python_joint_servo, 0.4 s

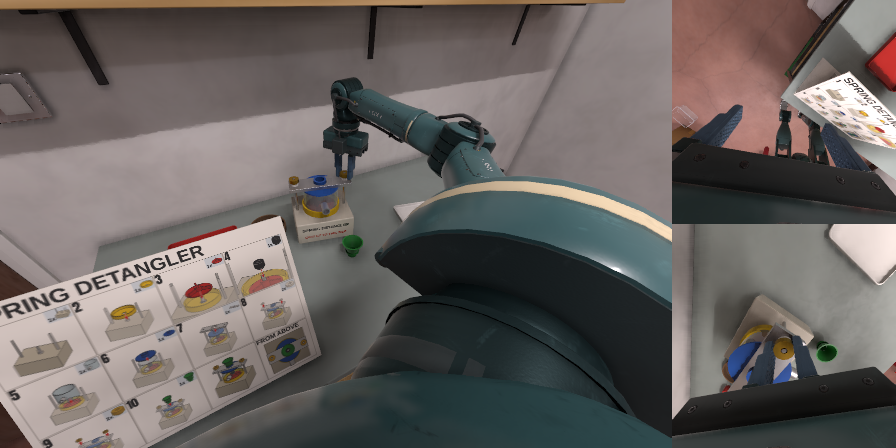R joints 70 69 -59 62 -101 97 71, 464 -579 180, 0 1 -100, -98 -17 0, 25. L joints 132 42 -113 89 -60 97 -137, 464 230 390, 0 0 -100, 0 -100 0, 110. Torso joints 457. Base. Head -51 41. Camera 82 -66 552, 47 -58 -66, -78 -63 0
right.servo_j([1.214, 1.206, -1.035, 1.090, -1.768, 1.687, 1.236])
right.gripper.move(0.025)
left.servo_j([2.305, 0.726, -1.969, 1.559, -1.043, 1.699, -2.384])
left.gripper.move(0.110)
torso.move(0.457)
base.move(0.000, 0.000, 0.000)
head.move(-0.893, 0.723)

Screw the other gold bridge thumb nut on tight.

right.servo_j([1.211, 1.210, -1.034, 1.099, -1.767, 1.687, 1.263])
right.gripper.move(0.015)
left.servo_j([2.305, 0.727, -1.969, 1.560, -1.043, 1.699, -2.384])
head.move(-0.890, 0.722)
